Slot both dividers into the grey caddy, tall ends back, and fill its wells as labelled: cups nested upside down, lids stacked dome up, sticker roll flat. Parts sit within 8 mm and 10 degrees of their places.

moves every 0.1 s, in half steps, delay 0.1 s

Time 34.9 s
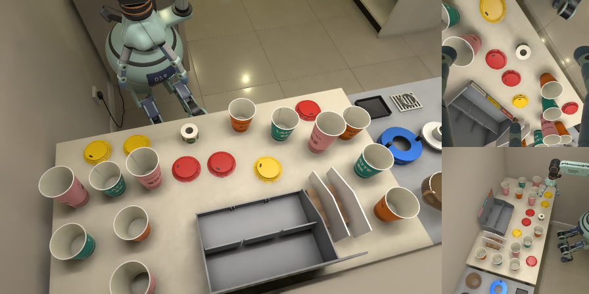C560 R462624374500600499581500559142t500418647i571541647m429541647e441564459

hold
B503502500
B511506500
B522511500
B533517500
B542522500
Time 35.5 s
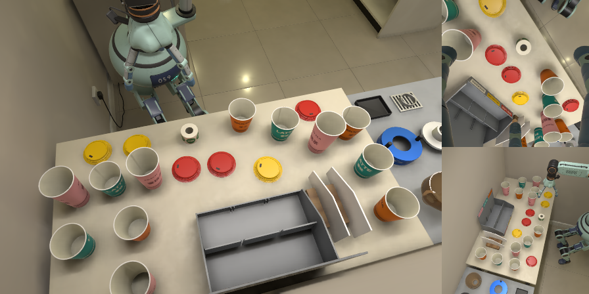C560 R470624370500600499581500559142t500418647i571541647m429541647e449564455

B549525500
B554528500
B556529500
B556529500
B555529500
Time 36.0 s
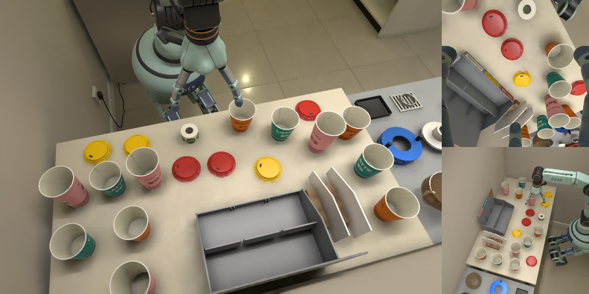C560 R499624355500600499581500559142t500418647i571541647m429541647e478564440

B551527500
B545523500
B537519500
B528514500
B517508500
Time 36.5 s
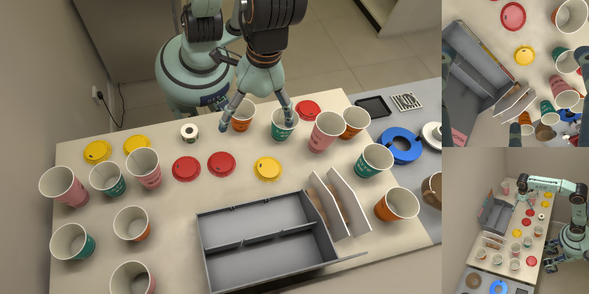C560 R523624343500600499581500559142t500418647i571541647m429541647e501564429

hold
hold
hold
hold
hold
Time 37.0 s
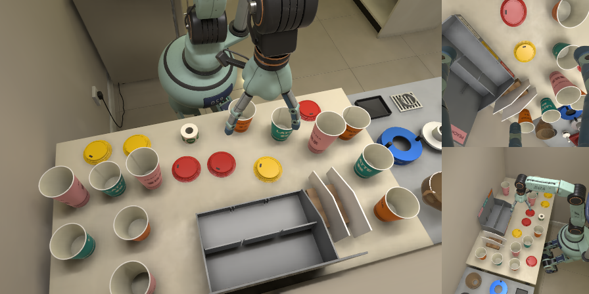C560 R524624343500600499581500559142t500418647i571541647m429541647e503564428

hold
hold
R500498500
R500490500e500492500
R500476500e499476502
R500462500e497462501
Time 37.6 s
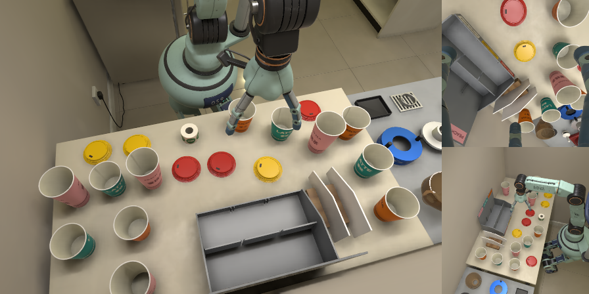C560 R524621343500600499581500559142t500418647i571541647m429541647e503562428

R500454500e498458499
R501448498e498460499
R500452500e500460500
R500456500e500458500
R501456498e500456500
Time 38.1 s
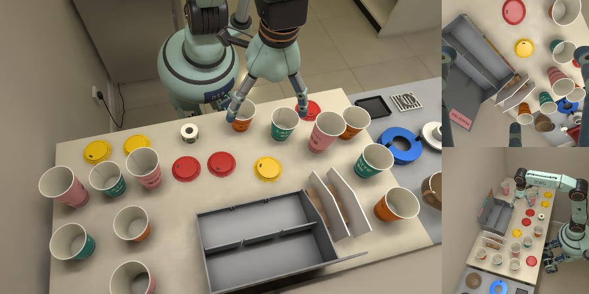C560 R524609343500600499581500559142t500418647i571541647m429541647e502550428

R501456498e500456500
R500458500e499454502
R500460500e499452502
R502466501e499450502
R500482500e499460502
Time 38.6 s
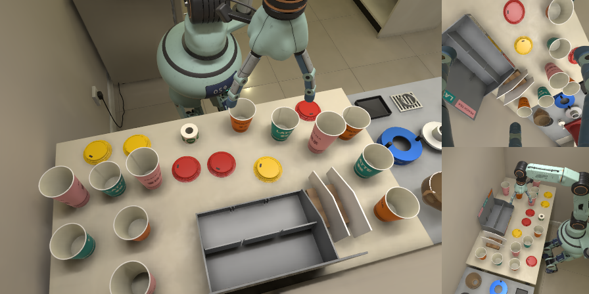C560 R524597343500600499581500559142t500418647i571541647m429541647e502538428

R500496500
R499502502
hold
hold
hold
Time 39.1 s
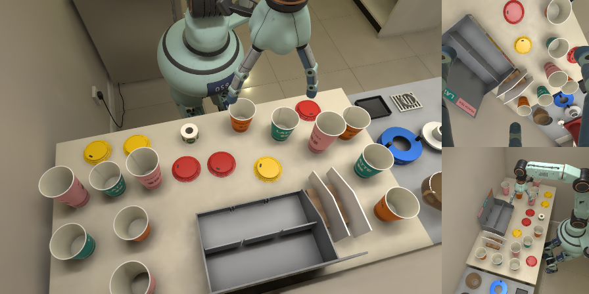C560 R524596343500600499581500559142t500418647i571541647m429541647e502535428

R517518487502504501500t500509500i492495500m508495500
R532540477502506501500t500512500i490494500m510494500
R548560466502508501500t500511500i491495500m509495500
R559570460502512501500t500508499i491495499m509495499
R564578459502514501500t500506500i491495500m509495500
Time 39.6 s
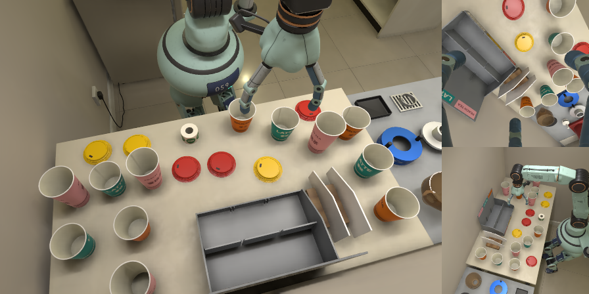C560 R533608336499600501584500554120t500432647i559534647m441534647e506539418

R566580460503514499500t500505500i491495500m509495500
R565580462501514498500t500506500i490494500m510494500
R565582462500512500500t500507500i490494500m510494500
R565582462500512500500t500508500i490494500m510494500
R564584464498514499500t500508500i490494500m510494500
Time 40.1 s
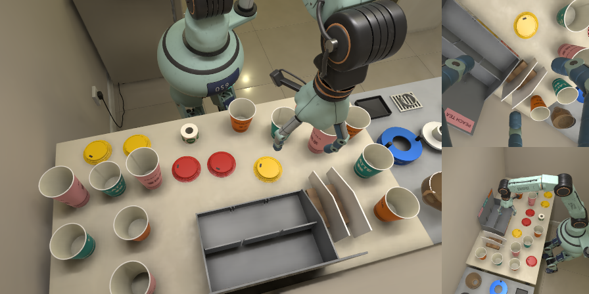C560 R549628327498600504590500544093t500441647i545526647m455526647e517550401

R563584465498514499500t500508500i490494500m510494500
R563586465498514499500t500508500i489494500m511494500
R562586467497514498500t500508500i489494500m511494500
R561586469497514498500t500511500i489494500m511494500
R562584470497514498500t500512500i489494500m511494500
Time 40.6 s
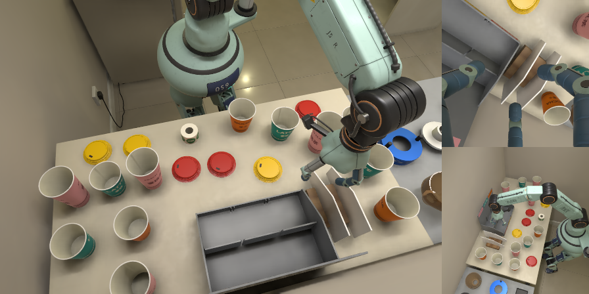C560 R566652317499600503595500532061t500454647i530517647m470517647e528566388

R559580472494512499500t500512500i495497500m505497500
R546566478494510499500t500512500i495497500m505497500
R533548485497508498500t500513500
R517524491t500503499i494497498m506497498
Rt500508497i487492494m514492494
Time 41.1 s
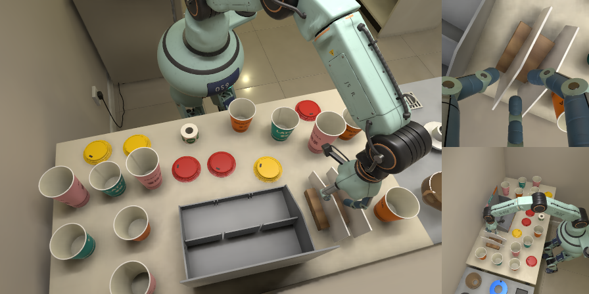C560 R579670311499600501597501523032t500474647i520512647m480512647e536579381

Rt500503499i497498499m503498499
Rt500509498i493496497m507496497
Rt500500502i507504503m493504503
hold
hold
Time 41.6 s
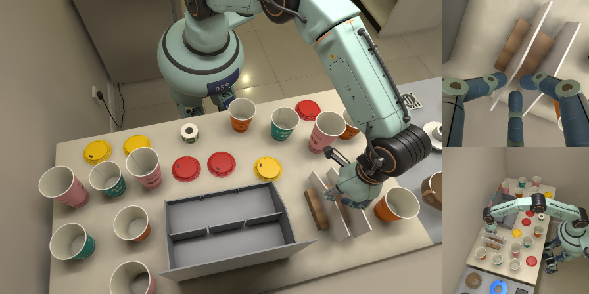C560 R579670311500600500597500523025t500478646i517510646m483510646e536579381

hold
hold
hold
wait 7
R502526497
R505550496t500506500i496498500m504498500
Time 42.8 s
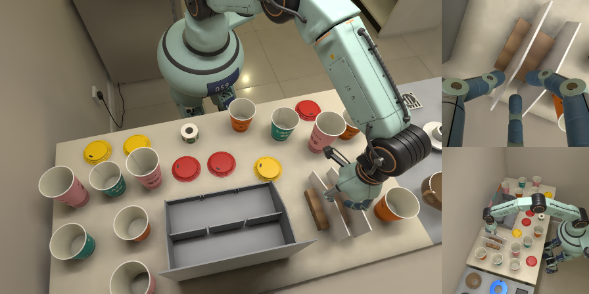C560 R579671311500600500597500523029t500477647i520511647m481511647e536580381

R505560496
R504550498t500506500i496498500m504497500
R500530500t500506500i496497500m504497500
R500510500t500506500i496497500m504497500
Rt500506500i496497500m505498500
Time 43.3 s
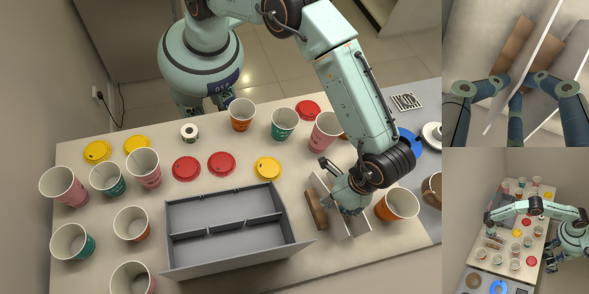C560 R579682310500600500597500523014t500487647i514508647m486508647e537585379

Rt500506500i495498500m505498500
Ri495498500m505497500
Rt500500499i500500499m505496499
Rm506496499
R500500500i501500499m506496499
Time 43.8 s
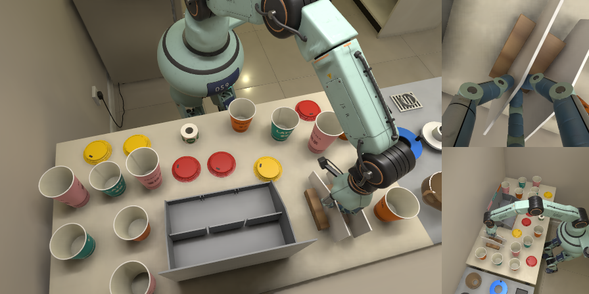C560 R579682310500600500597500523007t500488647i511507646m491506648e537585379

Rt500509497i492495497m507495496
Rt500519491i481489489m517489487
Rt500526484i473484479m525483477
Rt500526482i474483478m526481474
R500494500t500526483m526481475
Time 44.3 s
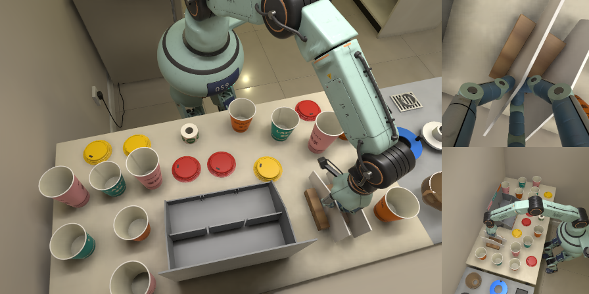C560 R579682310500600500597500523000t500492646i506505644m495505646e537585379

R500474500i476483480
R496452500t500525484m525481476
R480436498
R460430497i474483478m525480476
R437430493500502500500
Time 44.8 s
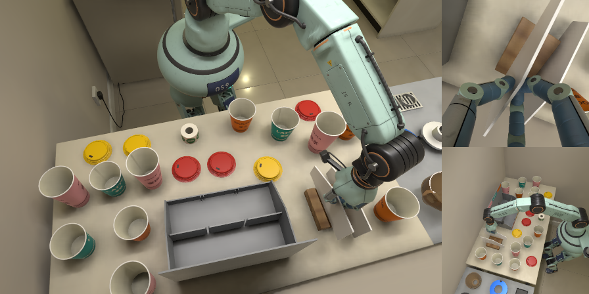C560 R575669310500600500597500523000t500491647i506505644m495505646e534578381

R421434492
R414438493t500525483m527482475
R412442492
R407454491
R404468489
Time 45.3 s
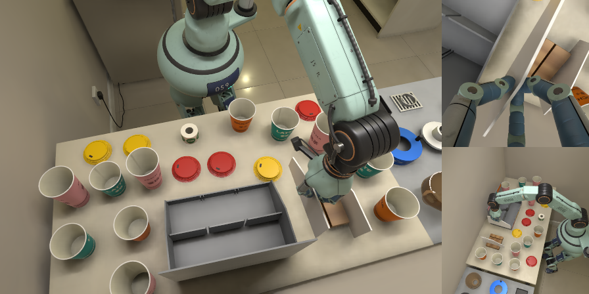C560 R549653308500600500598500522000t500491646i506505644m495505646e521564385

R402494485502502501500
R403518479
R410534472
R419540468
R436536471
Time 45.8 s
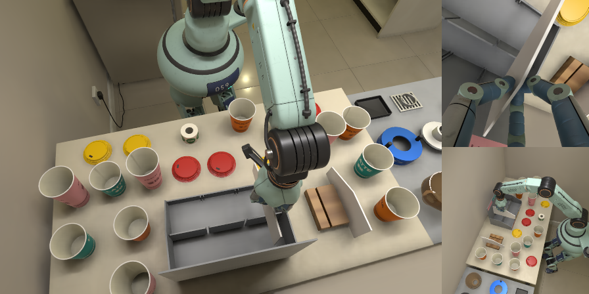C560 R527658302500600501598500521000t500491646i506505644m495505646e511564381

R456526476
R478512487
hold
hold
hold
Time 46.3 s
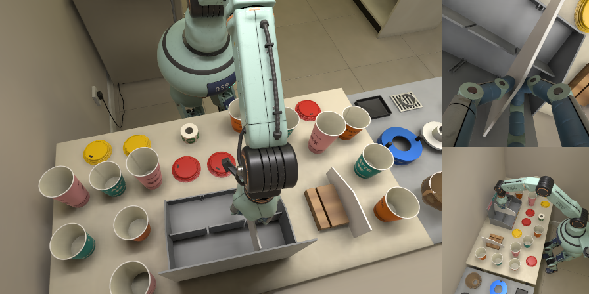C560 R520661299500600500598500521000t500491646i506505644m495505646e508567379

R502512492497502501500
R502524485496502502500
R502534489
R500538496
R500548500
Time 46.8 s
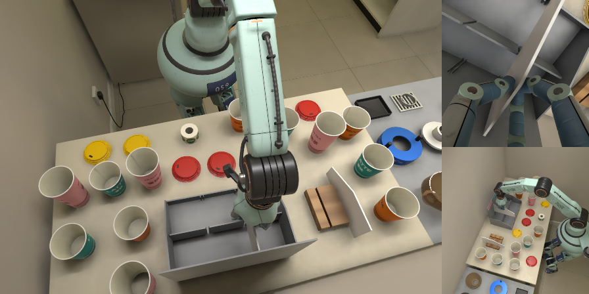C560 R521668296499600499598502520000t500491646i506505644m495505646e509571376

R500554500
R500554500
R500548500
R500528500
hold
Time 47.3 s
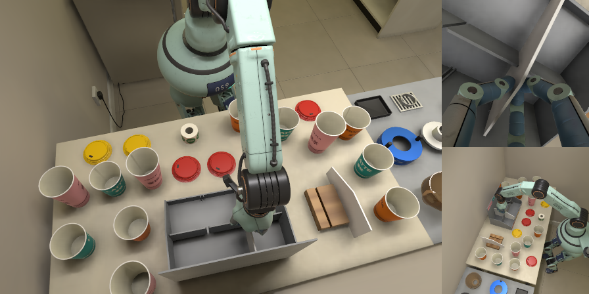C560 R521681296499600499598502520000t500491646i506505644m495505646e510576372

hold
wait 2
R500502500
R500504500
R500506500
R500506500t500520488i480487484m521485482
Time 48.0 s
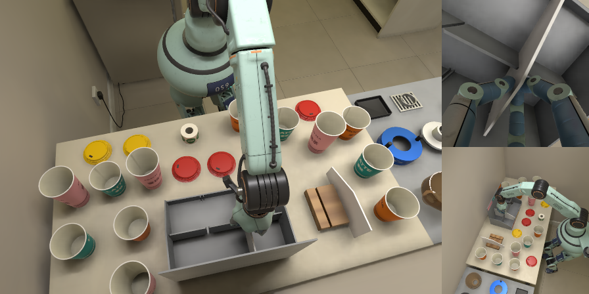C560 R521682296499600499598502520000t500491646i506505644m495505646e510576372

Rt500507497i493495496m508495495
Rt500499500i501500500m499500500
Rt500497500i503501500m498501500
Rt500496499i504502499m496502499
Rt500491499i507503501m491504500
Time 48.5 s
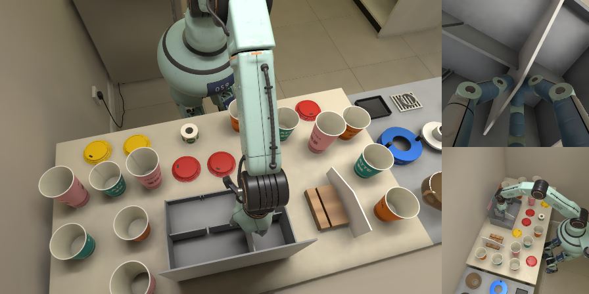C560 R521682296499600499598502520006t500488647i508507645m493507646e510576372

Ri507503501m490503500
Rt500495500i506502502m493502501
Rt500499500
Rm499500500
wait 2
R502478501
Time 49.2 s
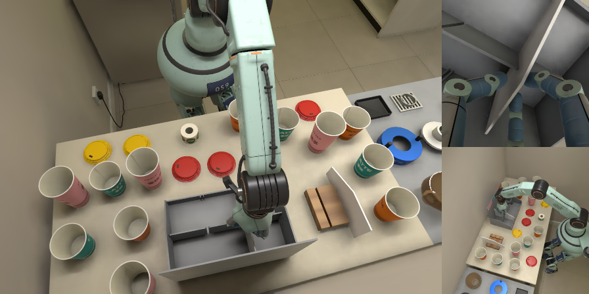C560 R521682296499600499598502520022t500480646i516510646m484510646e510576372

R504456500t500497500i504502500m496502500
R521450503502500501500
R543458510t500497500
R568470511
R587482515502498501500
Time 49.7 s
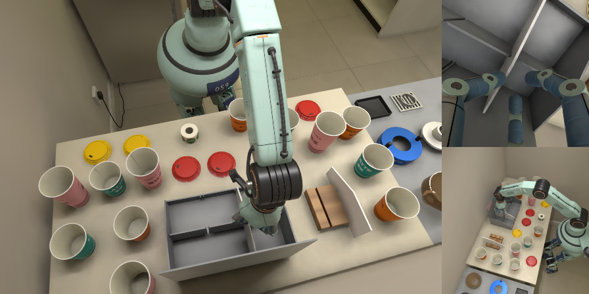C560 R527672298498600499598502520029t500477646i519512646m480512646e514572376

R596490518
R597494521503500499500
R599496522
R598498523
R596500522
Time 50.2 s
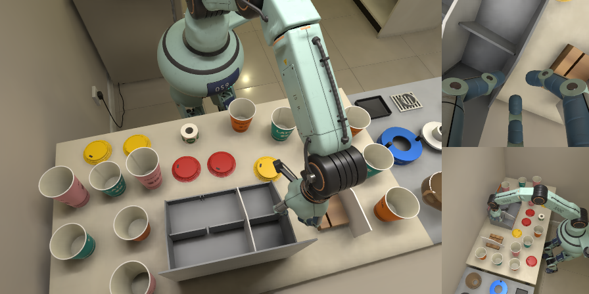C560 R554669303498600501598502521030t500477646i520512647m480512646e526576378

R595500524501498498500
R597500525499498497500
R596500527
R593500528
R584504527499500497500
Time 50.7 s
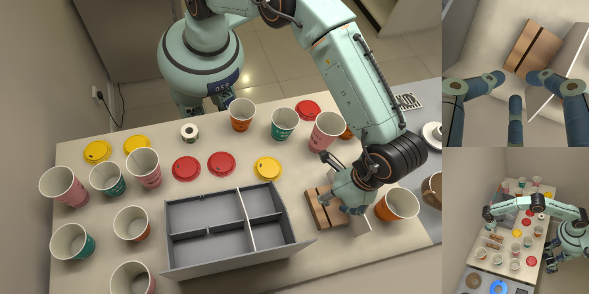C560 R580669310498600501598501522030t500477646i520512647m480512646e538583380

R568504522498500496500
R549502515
R525500508498498499500
hold
R500500500
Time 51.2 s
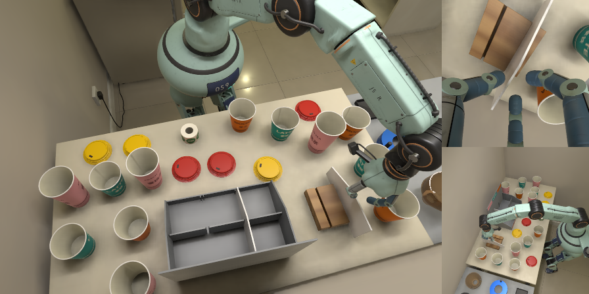C560 R594670314500600499597501522030t500477646i520512647m480512646e543586382

hold
R500504500
R500526500
R499548502t500504500i496497500m504498500
R501556503
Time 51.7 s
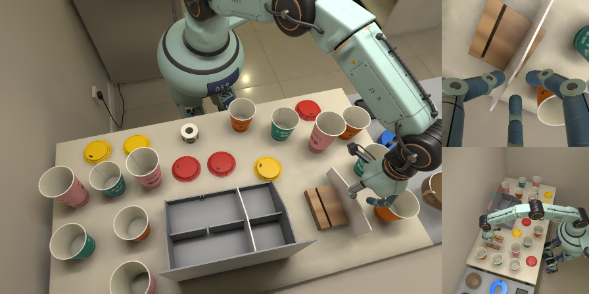C560 R594674314500600499597500522030t500477646i520512647m480512646e544588381

R502550501t500504500i496497500m504498500
R500530500t500504500i496497500m504497500
R500508500t500504500i496498500m504497500
Rt500504500i495498500m504497500
Rt500504500i495498500m504498500
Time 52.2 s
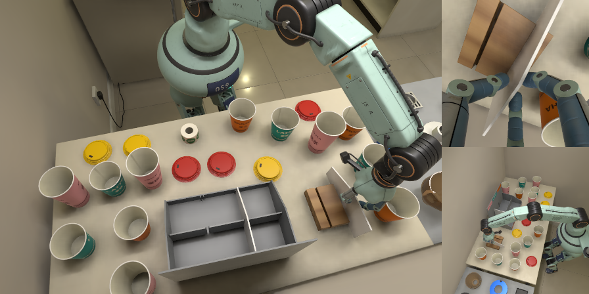C560 R594682314500600499597500522014t500485646i513507647m487507647e545591381

Rt500504500i495497500m504498500
Rt500504500i495497500m505498500
Rt500505500i495497500m505497500
Rt500499500i500499499m505497500
Rm505496500
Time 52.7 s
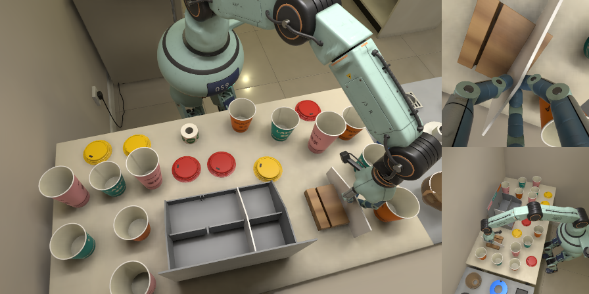C560 R594682314500600499597500522005t500488647i508505648m492505648e545591381

Rt500507496i491494495m507495495
Rt500518491i480488487m518489486
Rt500526485i471483476m526484475
R500496500t500526484i471482474m528483474
R500474500
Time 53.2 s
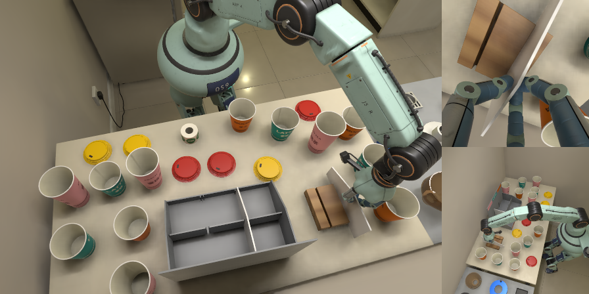C560 R594682314500600499597500522000t500490646i505504646m495504646e545591381

R497448498
R477436496
R456438492
R430442488502500501500
R413446485
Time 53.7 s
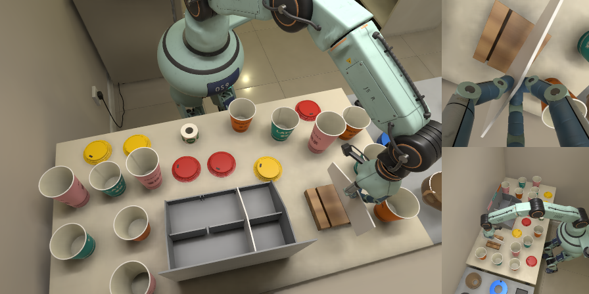C560 R585667313500600499597500522000t500490646i505504646m495504646e538580383

R403450484503500499500
R400452484
R401456487502502501500
R399458486
R397464485
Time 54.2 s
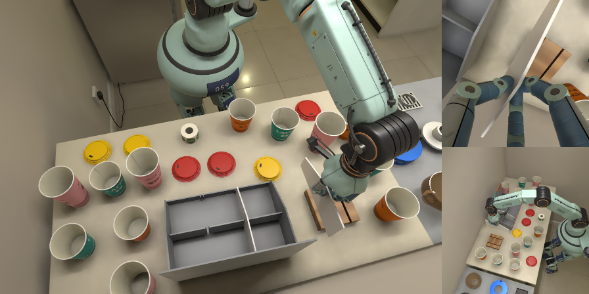C560 R561656309500600500598500522000t500490646i505504646m495504646e524566385

R395472484501500503500
R394482483
R393490480
R393498480499502502500
R394508479
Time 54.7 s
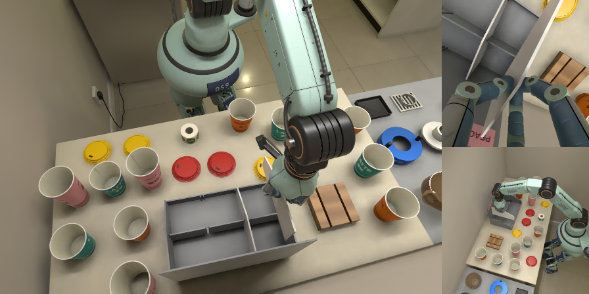C560 R532650305500600500598500521000t500490646i505504646m495504646e511561385

R397520478
R400530473
R405536469
R416538466
R432534469498502499500
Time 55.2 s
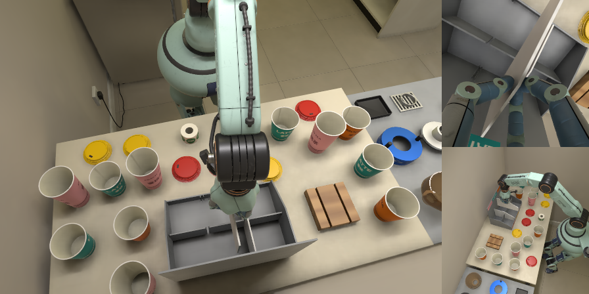C560 R502658297499600500598501521000t500490646i505504646m495504646e500566379

R452526476
R475514487497500501500
R493504496
hold
hold
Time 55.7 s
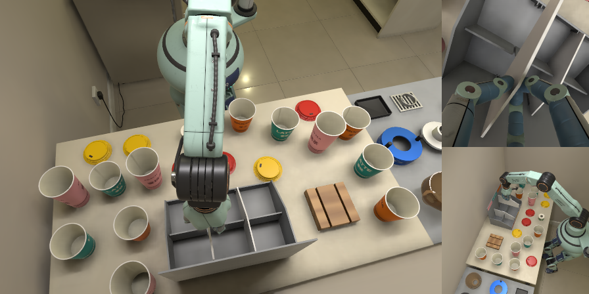C560 R496662294500600499598500520000t500490646i505504646m495504646e497569376

R500512493501498503500
R498524485
R498534487
R500538496
R502548501
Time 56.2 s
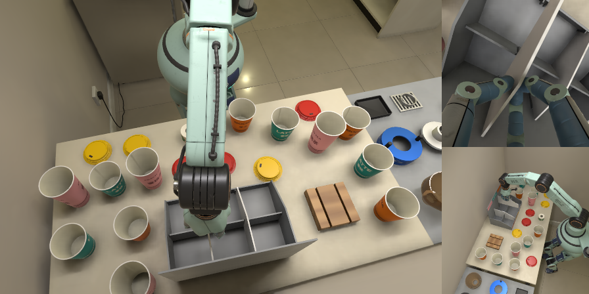C560 R495668292499600500598501521000t500490646i505504646m495504646e498573372

R500554500
R500556500
R500548500
R500528500
hold
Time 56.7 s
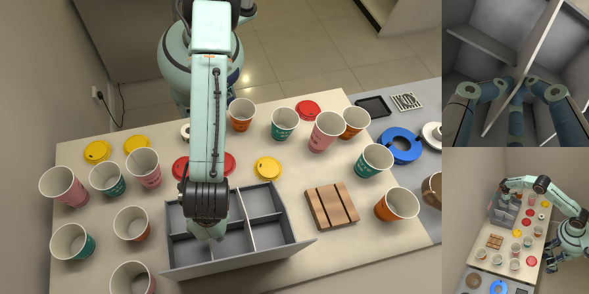C560 R495681292499600500598501521000t500490646i505504646m495504646e498578369

hold
hold
R500502500
R500504500
R500506500
R500506500t500519489i477486482m522487482
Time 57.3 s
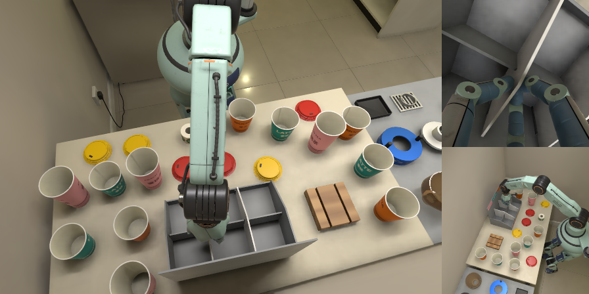C560 R495682292499600499598502521000t500490646i505504646m495504646e498579369

Rt500507497i492495495m508495495
Rt500499500i501500500m499500500
Rt500497500i503501500m498501500
Rt500496499i504502499m496502499
Rt500491499i508504500m491504500
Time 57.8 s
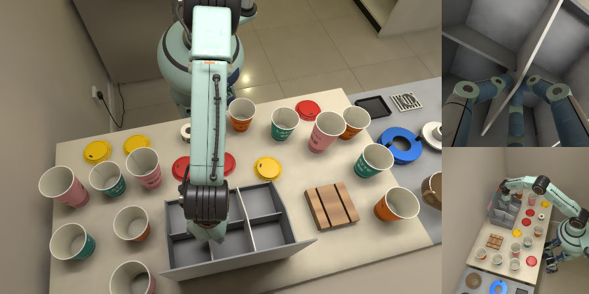C560 R495682292499600499598502521006t500486646i508506646m492506646e498579369

Ri509504501m491504500
Rt500497501
hold
hold
Rt500501500
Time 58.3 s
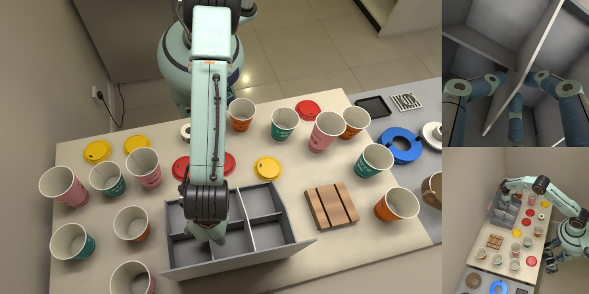C560 R495682292499600499598502521022t500481647i517510647m483510646e498579369

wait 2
R502476501
R502454504502498501500t500496500i503502500m497502501
R508452521506492506500
R515462541508488510500m497502500
R523470563511482516500
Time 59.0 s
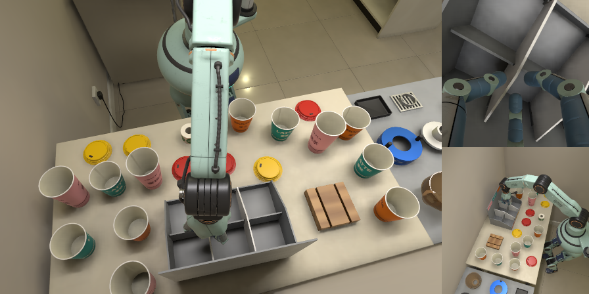C560 R496674295496600502597504525028t500477647i519511647m481511647e500573373

R530478583515476518500m499500500
R533486592517474519500
R536490596518474520500
R538492597518474520500
R537494599519474518500
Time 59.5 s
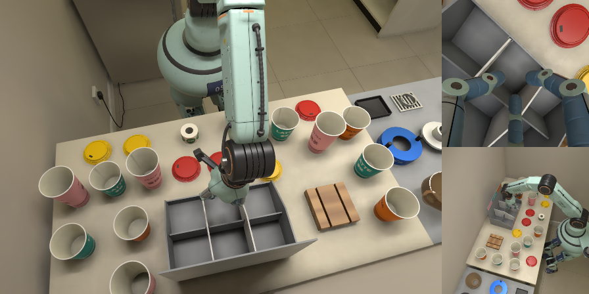C560 R506669321475596513586515549030t500477647i520512647m480511647e509561384

R534496599518474517500
R534496599517474519500
R536496600517474519500
R534498599516476516500
R533498601516476516500
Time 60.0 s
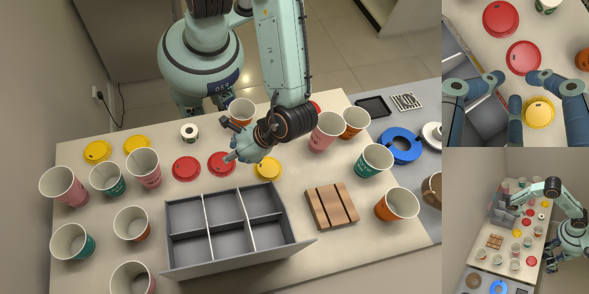C560 R514668345458589518570519569030t500477647i520512647m480511647e518554396

R531498600515474518500
R531500600515474518500
R528502601516476516500
R528506601516476516500
R526508601513474517500
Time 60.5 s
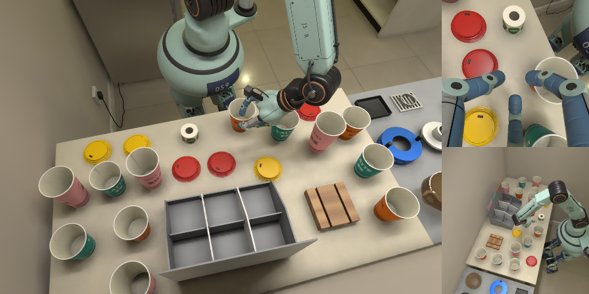C560 R522668373440578516548519586030t500477647i520512647m480511647e527551406

R523514598513474517500
R520520591512478514500
R515522572512482512500
R509520552508486510500
R504512528
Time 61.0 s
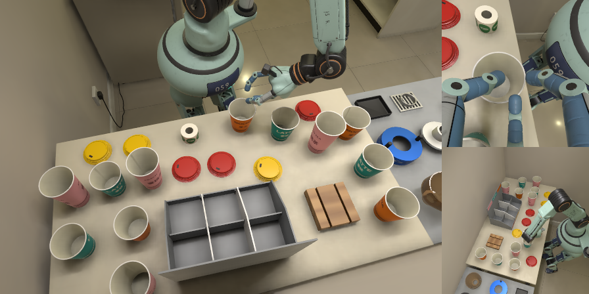C560 R527672396427568509526515595030t500477647i520512647m480511647e539554413

hold
hold
hold
R495526501
R488552504t500506500i495497500m505497500
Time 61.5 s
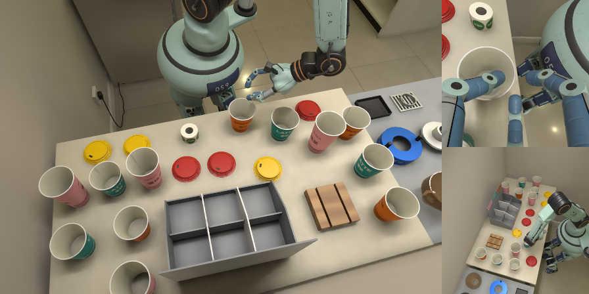C560 R527674398426567509524514596030t500477647i520512647m480511647e540555412

R483558506
R483548506t500506500i495497500m505497500
R487530502t500506500i495497500m505497500
R496510500t500506500i495497500m505497500
Rt500506500i495497500m505497500
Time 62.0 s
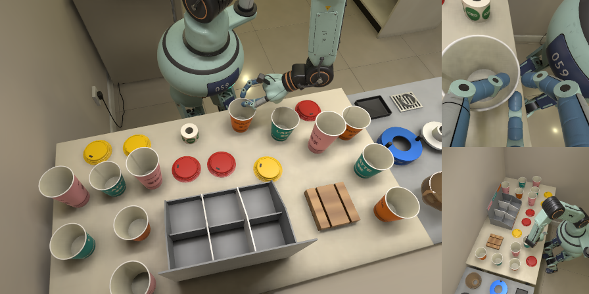C560 R523686399426567509524514596012t500487647i513507647m487507647e545561408

Rt500506500i495497500m506497500
Rt500506499i495497499m506497499
Ri494497499m506497499
Ri497497498m503498498
Rt500506496i493495495m506495495
